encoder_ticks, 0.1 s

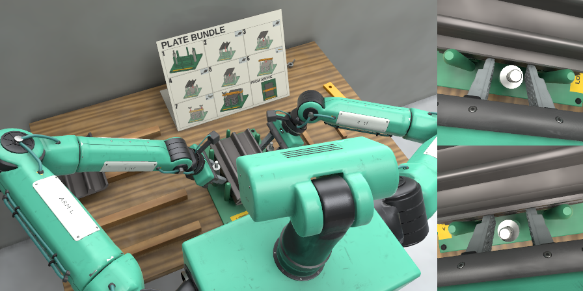R joints 45 66 -59 124 -91 63 -39, 446 -211 81, 2 54 -84, 100 -4 0, 41. L joints 99 22 -123 116 -99 24 4, 448 -58 73, -1 -58 -82, -100 2 0, 41. Torso joints 625. Base. Camera -77 217 1100, 50 -26 -83, -42 -91 3
2555,2800,1375,3464,1013,2768,1601,41,3172,2297,650,3367,921,2326,2097,41,625,0,0,2048

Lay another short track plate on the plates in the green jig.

2552,2803,1374,3458,1021,2768,1592,41,3172,2307,649,3369,929,2323,2084,41,625,0,0,2048
